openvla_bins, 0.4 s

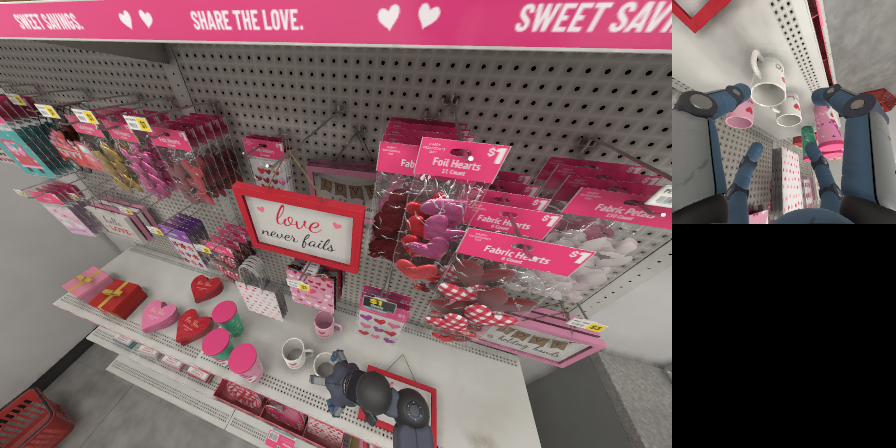R -10 456 656, -34 47 82, -94 -24 -26, 96, tips 0 -60 147, 52 0 147, 0 52 147, -52 0 147. Base. Camera 1778, 0 -75 -66

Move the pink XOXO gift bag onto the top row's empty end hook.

119 114 118 136 130 185 110 128 137 128 117 128 128 128 117 128 139 128 128 128 128 128
